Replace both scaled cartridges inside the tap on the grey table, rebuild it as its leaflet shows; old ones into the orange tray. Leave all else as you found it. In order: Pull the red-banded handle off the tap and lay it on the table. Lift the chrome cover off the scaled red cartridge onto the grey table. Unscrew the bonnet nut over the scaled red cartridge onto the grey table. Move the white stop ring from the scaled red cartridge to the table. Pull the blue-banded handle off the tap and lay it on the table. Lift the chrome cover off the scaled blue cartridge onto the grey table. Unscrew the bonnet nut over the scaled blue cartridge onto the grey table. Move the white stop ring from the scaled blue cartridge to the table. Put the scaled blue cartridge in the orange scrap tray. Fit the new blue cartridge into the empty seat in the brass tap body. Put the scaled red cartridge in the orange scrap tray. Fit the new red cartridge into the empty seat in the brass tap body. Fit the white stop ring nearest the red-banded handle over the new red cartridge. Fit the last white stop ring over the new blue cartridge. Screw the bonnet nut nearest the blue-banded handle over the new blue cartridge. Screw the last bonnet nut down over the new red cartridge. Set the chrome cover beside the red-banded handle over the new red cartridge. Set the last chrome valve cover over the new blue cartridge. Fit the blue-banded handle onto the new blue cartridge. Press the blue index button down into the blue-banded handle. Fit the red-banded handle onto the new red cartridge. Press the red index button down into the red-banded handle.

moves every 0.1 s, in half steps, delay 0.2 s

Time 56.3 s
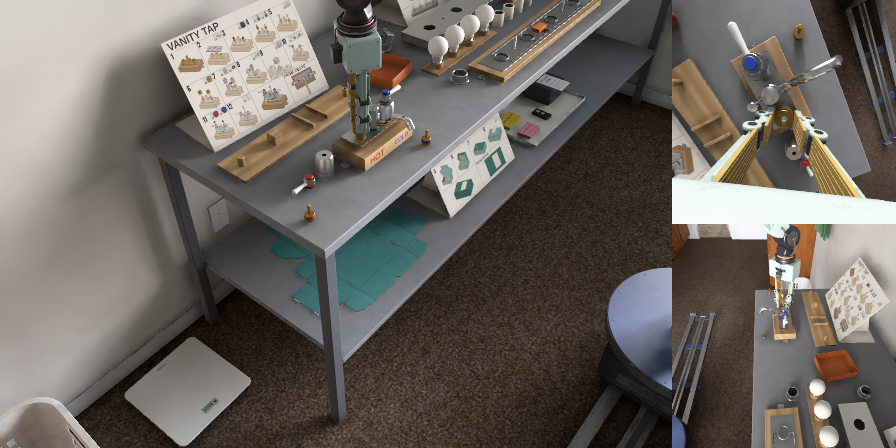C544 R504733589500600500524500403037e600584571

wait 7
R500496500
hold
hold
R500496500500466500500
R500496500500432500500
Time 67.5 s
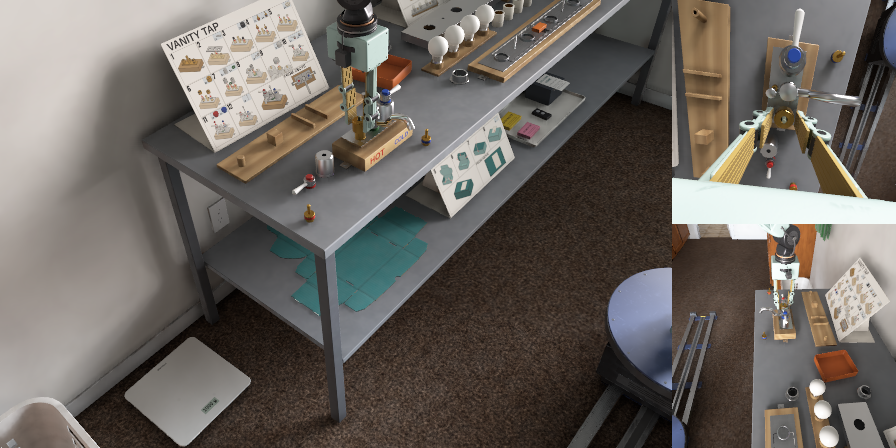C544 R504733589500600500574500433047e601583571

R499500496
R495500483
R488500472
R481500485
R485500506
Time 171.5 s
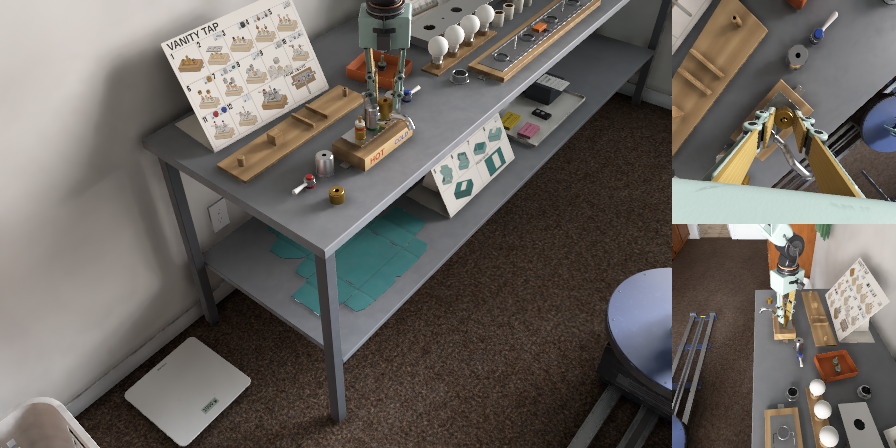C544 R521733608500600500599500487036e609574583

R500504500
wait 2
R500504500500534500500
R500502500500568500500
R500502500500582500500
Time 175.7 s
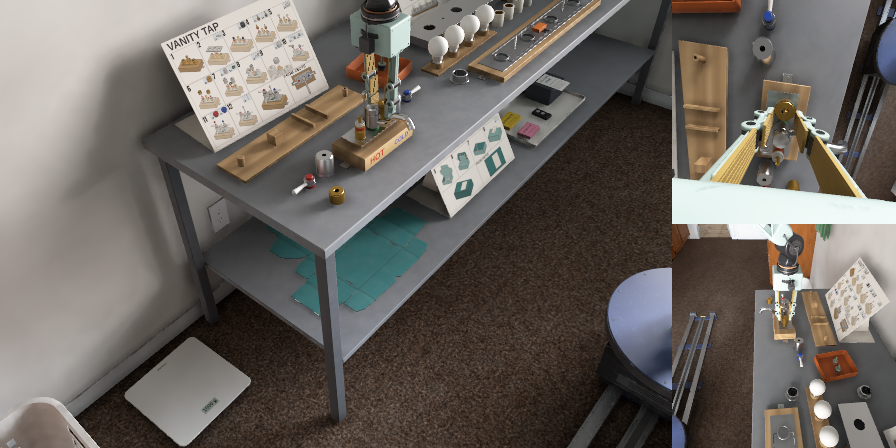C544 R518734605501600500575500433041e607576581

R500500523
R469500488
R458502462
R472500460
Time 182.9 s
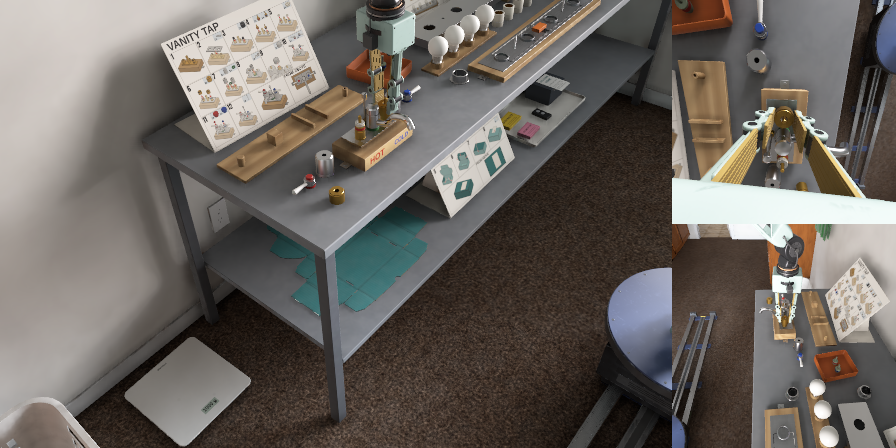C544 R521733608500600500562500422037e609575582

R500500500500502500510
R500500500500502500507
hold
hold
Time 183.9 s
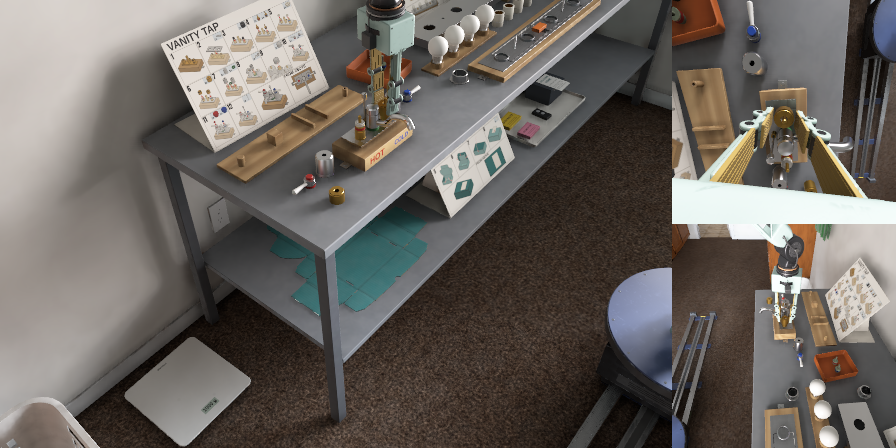C544 R521733608500600500560500420044e609575583

R499426496
R495414491500500500506
R482420468499496498500
R470442442499492498500
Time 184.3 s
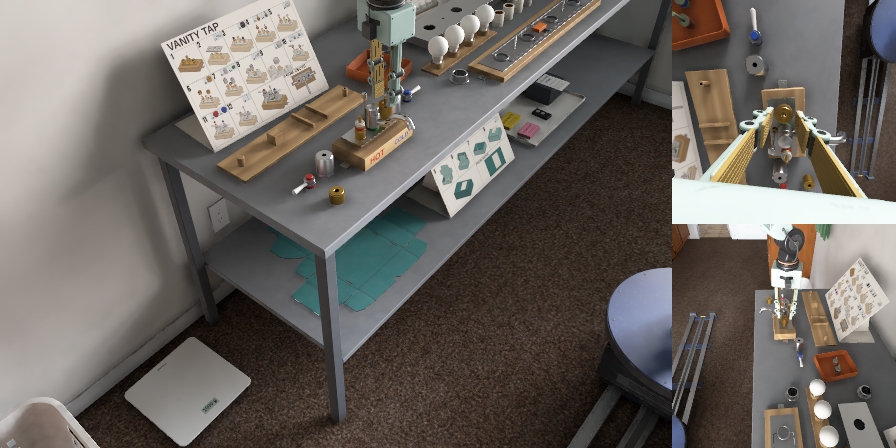C544 R521725608500600500560501420044e612570582

R457474419499490498500
R452492408499486498500
R448502403500484500500
R448504403500484500500
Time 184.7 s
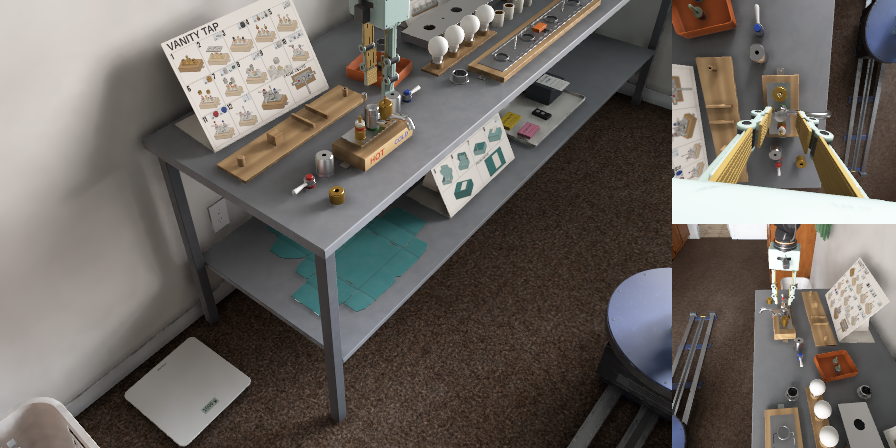C544 R515712597500600500563500423050e613566574

R449500405499486502500
R450502406498486501500
R451502406498484501500
R451504404499484502500
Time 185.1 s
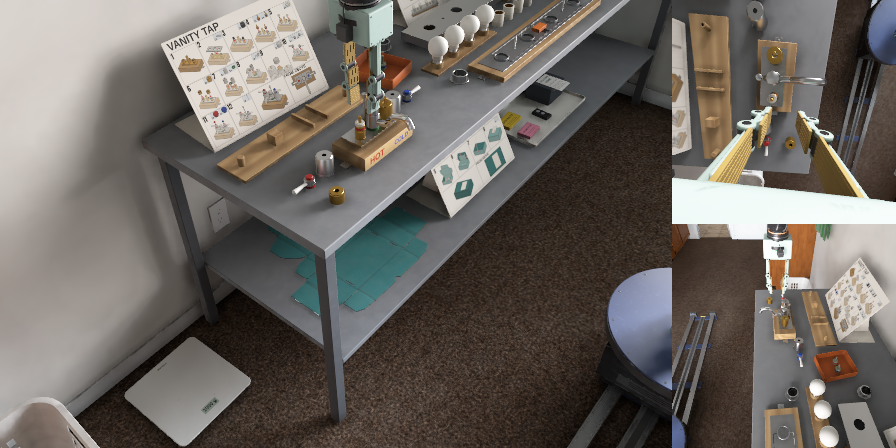C544 R504712577500600501572500430050e607572563

R453524410499484502500
R457544419499486502500
R465572437499486502500
R474590454497484503500
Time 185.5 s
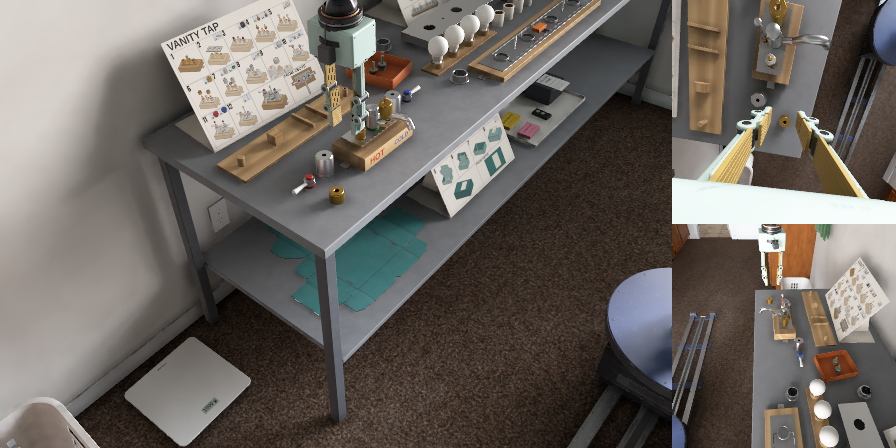C544 R493715555501600501580500440050e599583549

R484598473497484503500
R492594486499486502500
R498572494499488502500
R499546498499490502500
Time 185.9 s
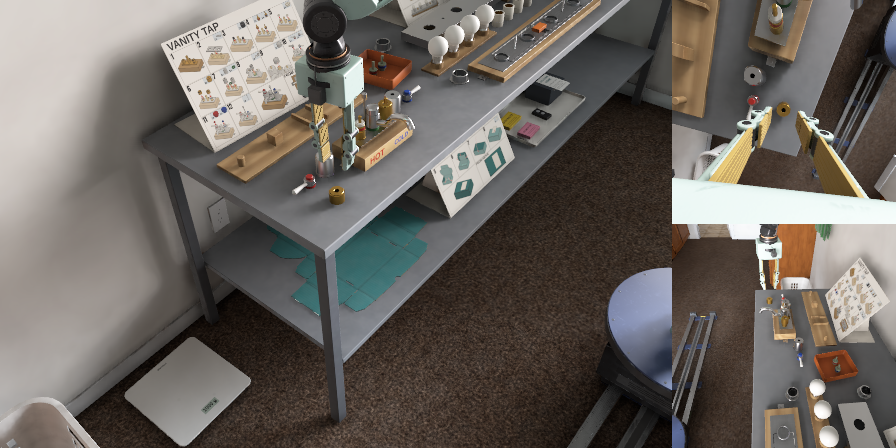C544 R489731547501600501585499448050e593593546

R501522502
hold
hold
hold
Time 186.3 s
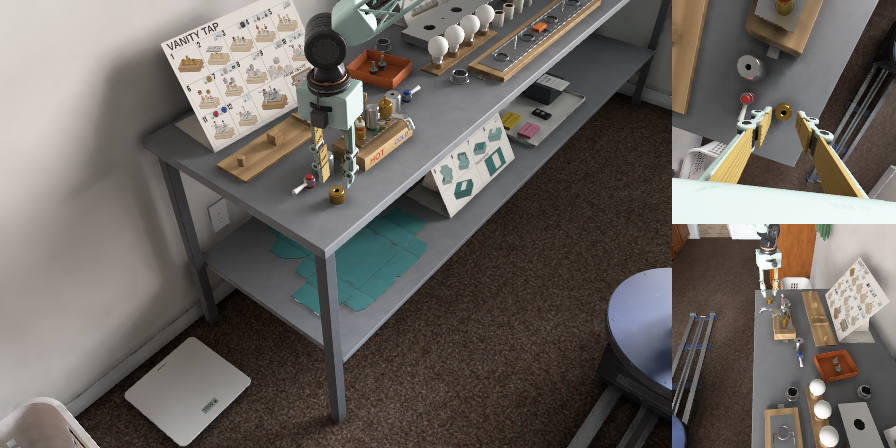C544 R488742546501600500589499454050e590599545

R498514501
R499530502
R501546502
R500548500
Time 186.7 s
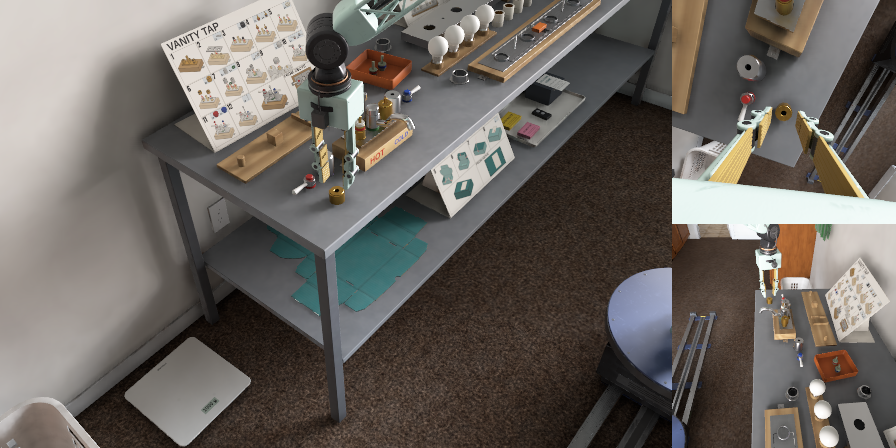C544 R488742546500600500589500454050e590599546

R500538500
R500526500
R500510500
hold
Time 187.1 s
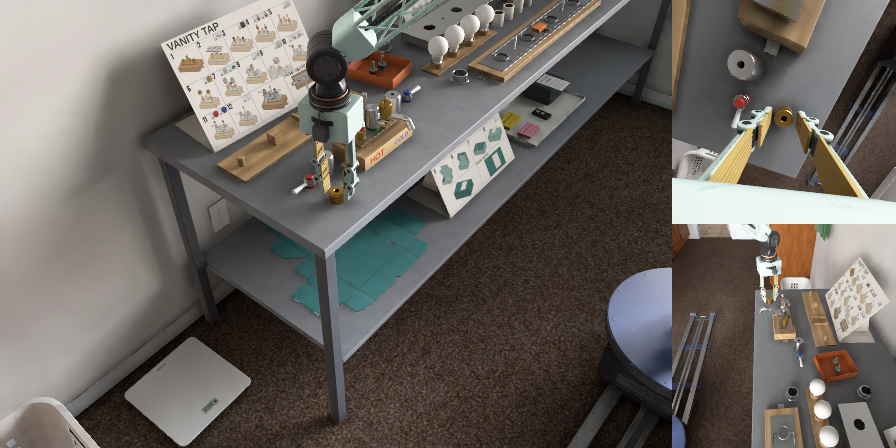C544 R488752546501600500589499454050e588604546

hold
R502498499500500500480
hold
R500500500
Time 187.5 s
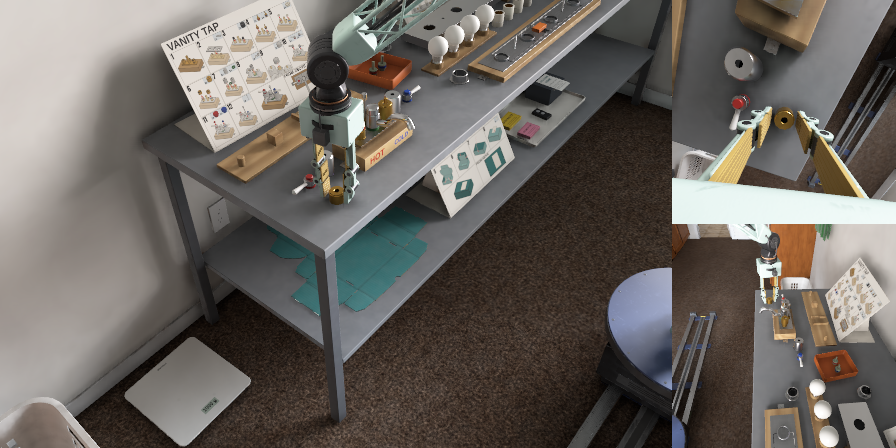C544 R488753546500600500589500454050e587605546

hold
hold
hold
R500502500500500500492
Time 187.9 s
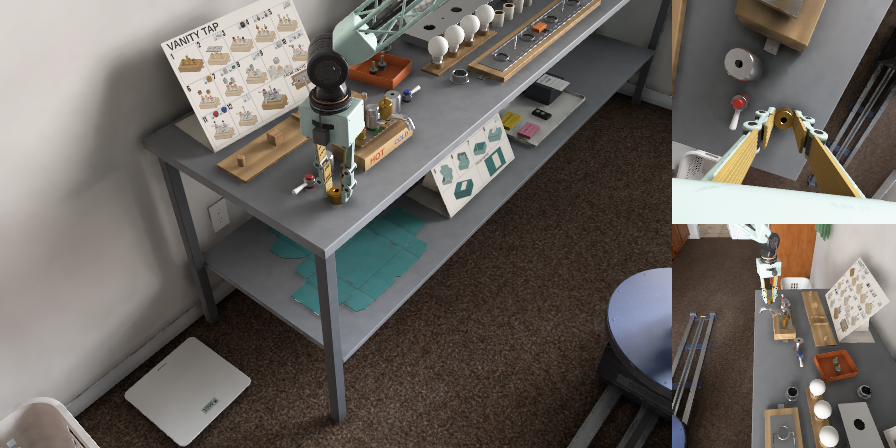C544 R488753546500600500589500454036e587605546

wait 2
R500482500
R500458500
R500426500
R500408500
R503398503499496498500
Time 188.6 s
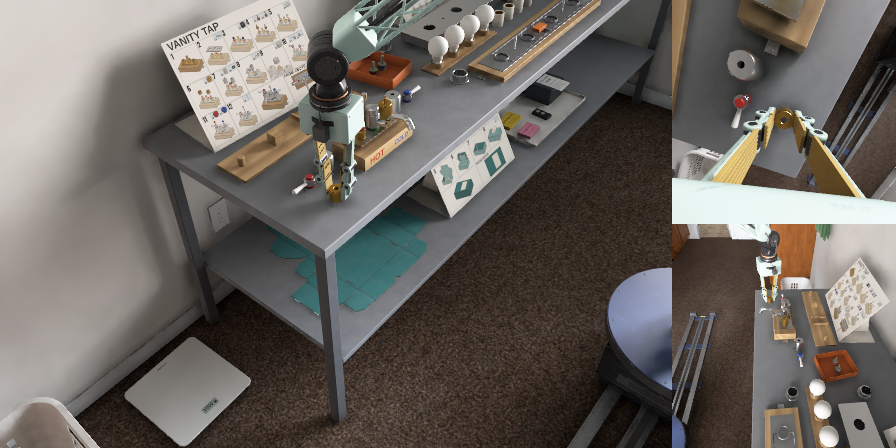C544 R488749546500600500589500454036e588602546

R503394512499490498500
R509398524499486498500
R513406538499484498500
R521422558499482498500
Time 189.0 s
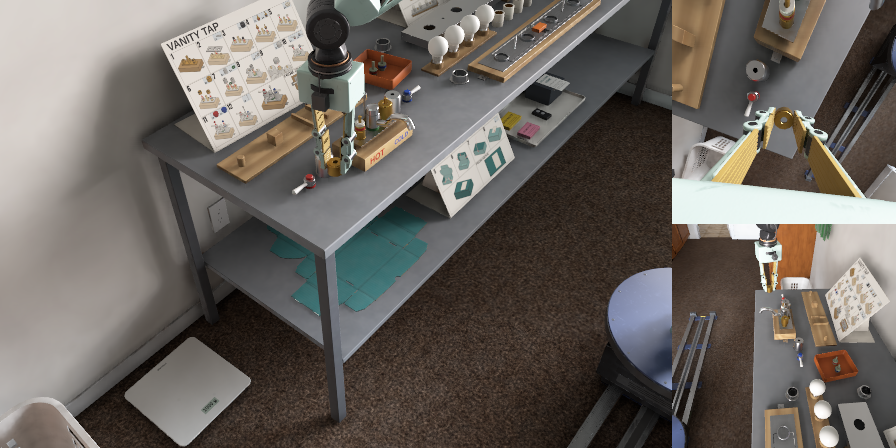C544 R488729547499600500590501457036e594590546

R527444578499482498500
R533470590499482498500
R535488596499482498500
R536500600501482498500
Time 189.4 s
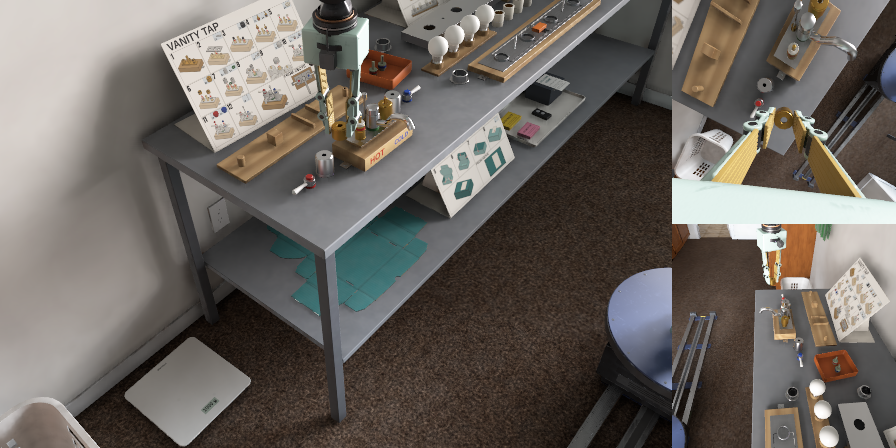C544 R493712558499600500595501469036e601579553

R535502598502482499500
R532508588502484499500
R528522573502488499500
R517550543
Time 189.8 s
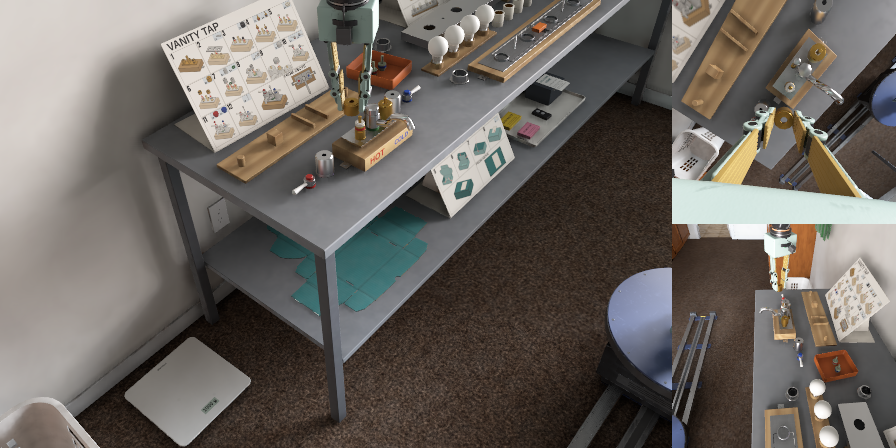C544 R501711581499600499599500483036e606574567

R506568515
R498564501
R499544498
R500518500
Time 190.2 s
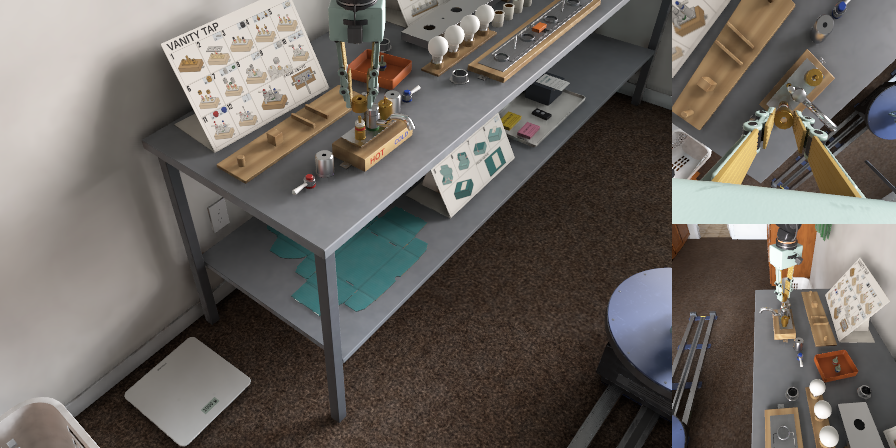C544 R504720589500600499599500487036e605577571

hold
hold
hold
hold
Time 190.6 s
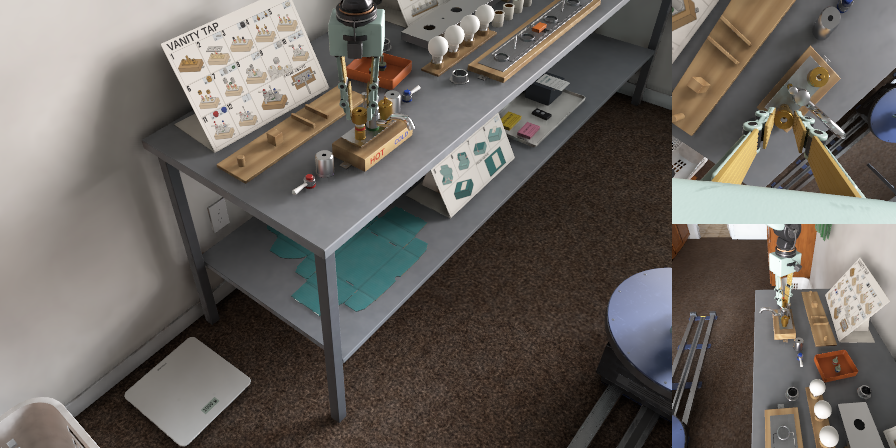C544 R504726589500600500599500487036e603580571

R500502500
R501506502
R501508502
R501510502
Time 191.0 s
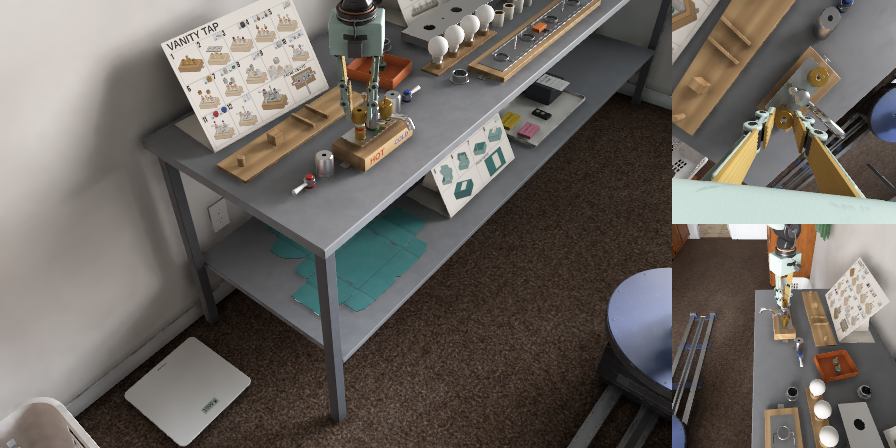C544 R504726589500600500599500487036e603580571

R500510500
R500510500
R500510500
R500510500
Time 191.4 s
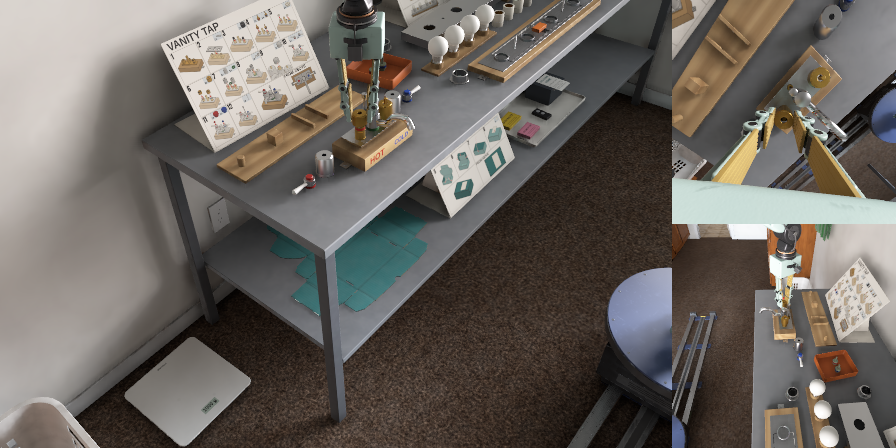C544 R504728589500600500599500487036e602581571

R500512500
R500510500
R500510500
R500510500
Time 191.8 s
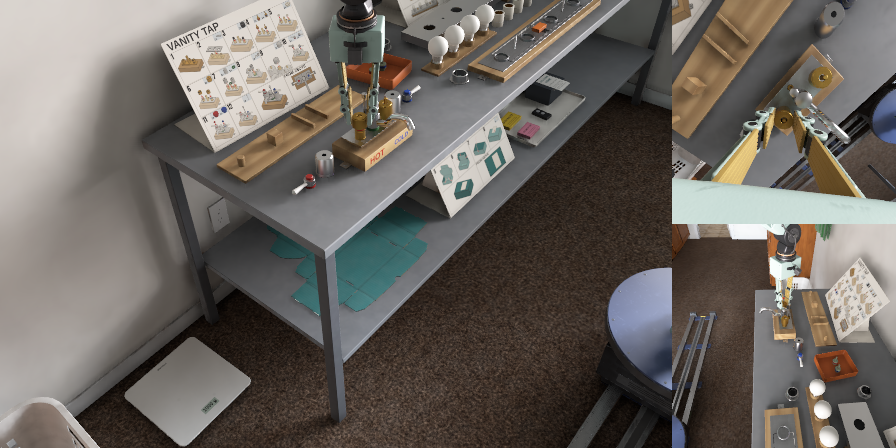C544 R504731589500600500599500487036e601582571

R500512500
R500510500
R500506500
R500500500
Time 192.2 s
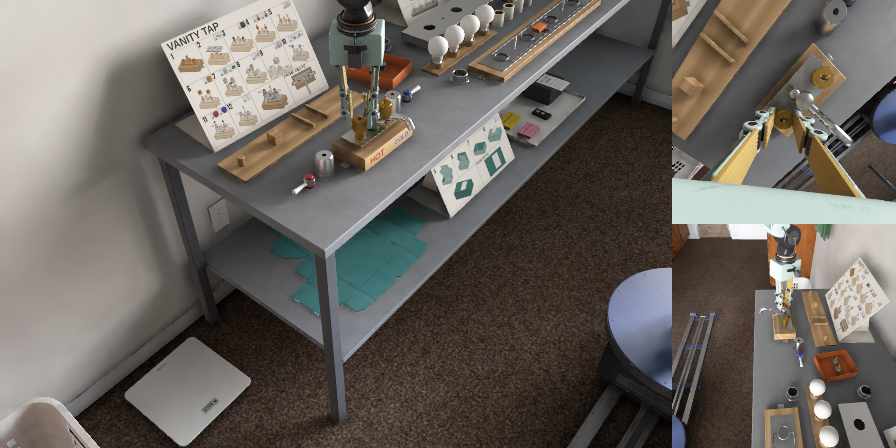C544 R504733589500600500599500487036e601583571

hold
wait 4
R499502498500532500500
R499504498500566500500
R499504496500582500500
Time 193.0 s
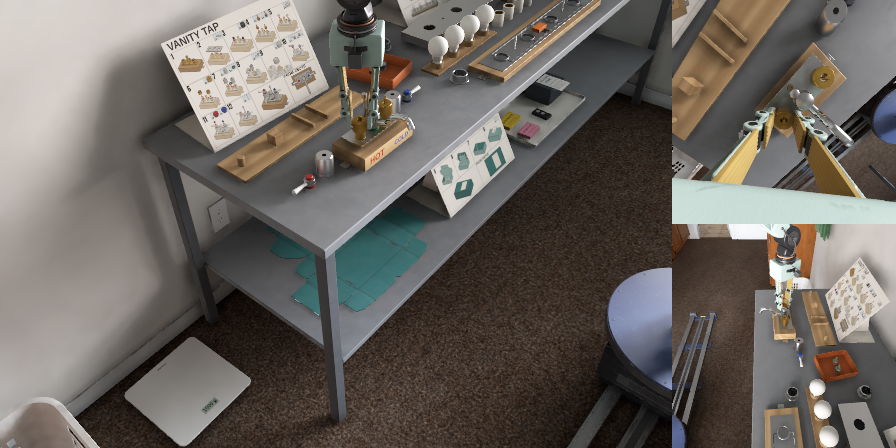C544 R504733589500600500599500487036e601583571

R499504498500576500510
R499504498500548500505
R499504498500520500500
hold
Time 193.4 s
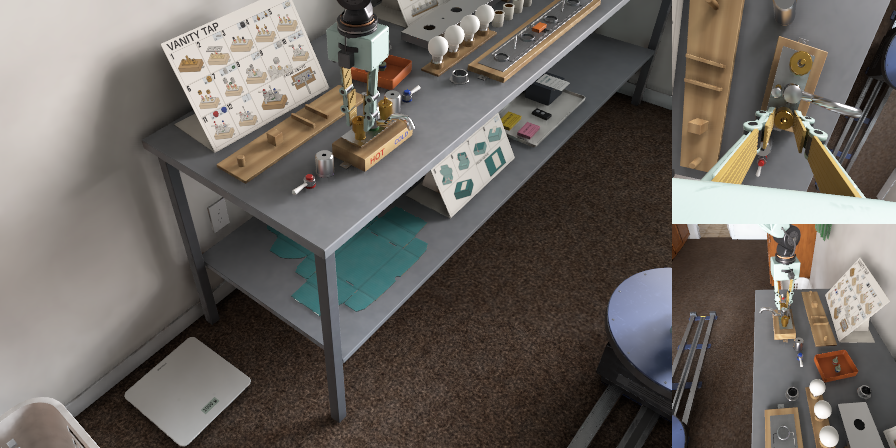C544 R504733589500600500580500440036e601583571

R498498499
R484498494
R473500487
R488502481
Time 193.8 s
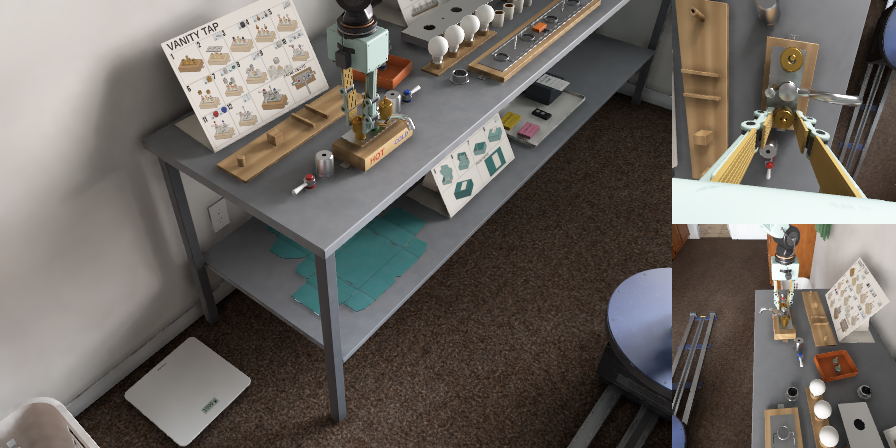C544 R504733589500600500574500433041e600584571

R508500485
R533498511
R544498535
R528498538
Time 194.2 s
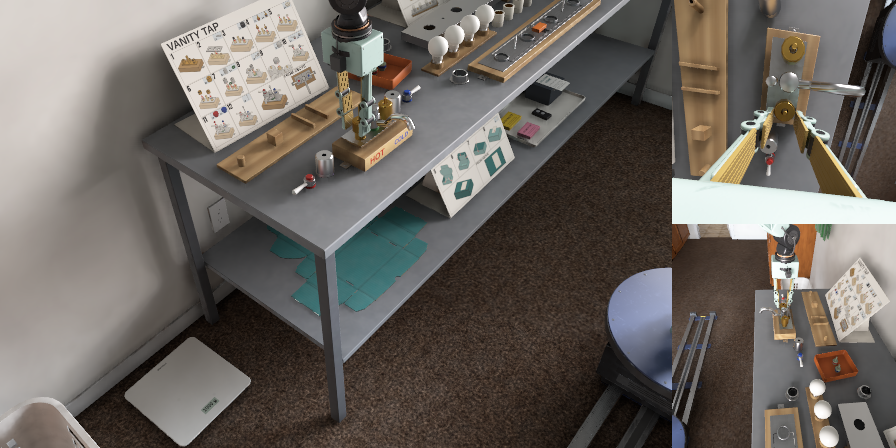C544 R502734586500600500574500433042e599585569

R499498523
R468500491
R458502464
R472502460
